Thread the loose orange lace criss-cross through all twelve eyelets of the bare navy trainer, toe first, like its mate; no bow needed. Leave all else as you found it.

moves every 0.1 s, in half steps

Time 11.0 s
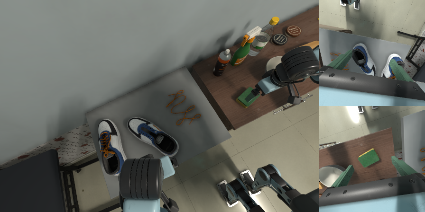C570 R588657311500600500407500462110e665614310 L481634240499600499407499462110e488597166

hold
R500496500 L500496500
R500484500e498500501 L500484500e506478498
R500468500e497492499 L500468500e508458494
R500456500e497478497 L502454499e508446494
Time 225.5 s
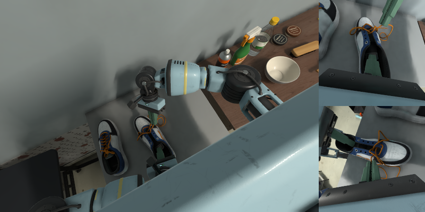C570 R476663286501581442417533545003e551616305 L479669260479571567596500529000e417608213

R504496493503528481500
R503498495502518488500
hold
hold
hold
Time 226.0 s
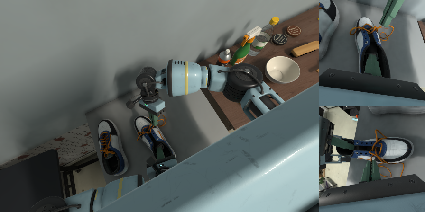C570 R476663285501582442425539554003e552615305 L479669260479571567596500529000e417608213

R501498498497514492500
R500496496495526484500
R498496495493532478500
R498496495493532478500
R498498495493532478500
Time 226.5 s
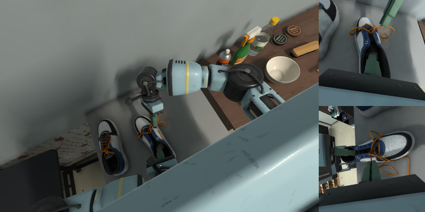C570 R476662284499579439448552568003e553615305 L479669260479571567596500529000e417608213

R500498496493532478500
R498498495493532478500
R497496496493532478500
R497496496493530478500
R498496499492530480500
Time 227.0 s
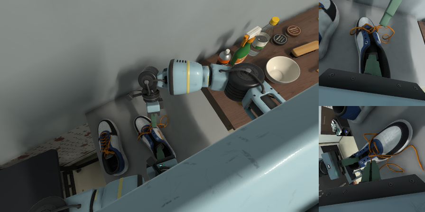C570 R475661283497575434481564574003e553615306 L479669260479571567596500529000e417608213

R496496498492532480500
R496498498490532479500e505494503
R497498496489530478500
R496498498490530479500
R496498498490530479500
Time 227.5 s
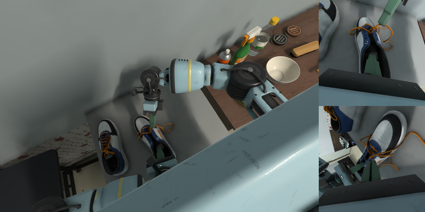C570 R475660282491571430515571569003e555614306 L479669260479571567596500529000e417608213

R496496498490530479500
R496498498489530478500
R496498498489530478500
R496498500490530479500
R496498500490530479500
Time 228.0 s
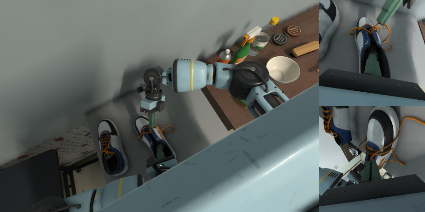C570 R473660282485566427547570554003e557615307 L479669260479571567596500529000e417608213

R496498498489530478500
R496500498487530477500
R496498500487528477500
R495500502487528477500
R495498502487528477500
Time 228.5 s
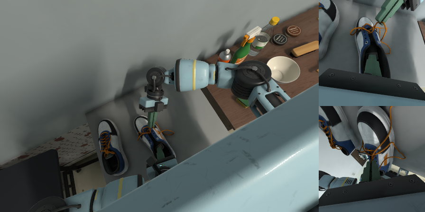C570 R472659282478561424573562529003e559615307 L479669260479571567596500529000e417608213

R495500502487530477500
R494500504486530479500
R495500504486528479500
R495500504487528477500
R496500503487528477500
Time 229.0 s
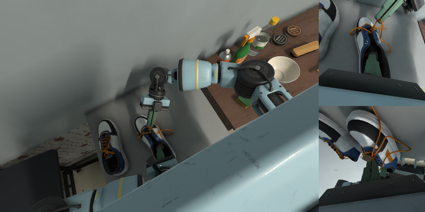C570 R471659283470557424588547501003e561615308 L479669260479571567596500529000e417608213

R496500503486528479500
R495500504483528480500
R495500504481528481500
R498502504480528483500
R498502504480526483500
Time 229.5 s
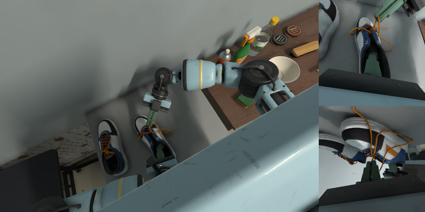C570 R470659284460551424592528471003e565616308 L479669260479571567596500529000e417608213

R500504504478526482500
R497504505478528482500e517502502
R500504504479528485500
R499504506479526485500
R501506507479524485500
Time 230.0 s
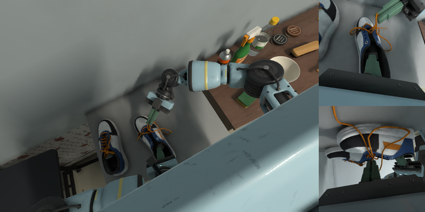C570 R470661285449543425584505446003e570618309 L479669260479571567596500529000e417608213

R500504504487516491500
hold
hold
hold
R507500499499496506500
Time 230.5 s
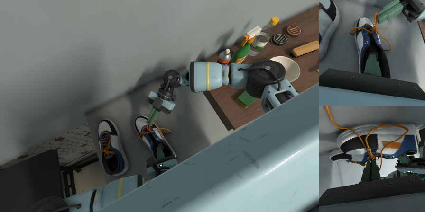C570 R470661285447541426581501442003e572618309 L479669260479571567596500529000e417608213

R513500500496492512500
R515502501495490513500
R513504500498492512500
R509508500498496508500
R508510502
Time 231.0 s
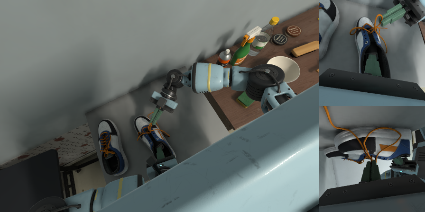C570 R473662286448534422584507447003e573622308 L479669260479571567596500529000e417608213

R504508502500498500500
R502502501
hold
hold
hold
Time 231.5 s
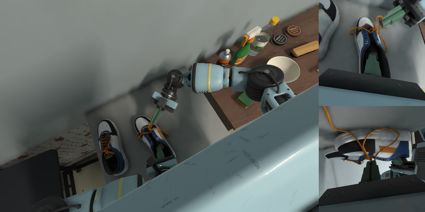C570 R474663286448534421585507448003e573623307 L479669260479571567596500529000e417608213

hold
hold
hold
hold
hold
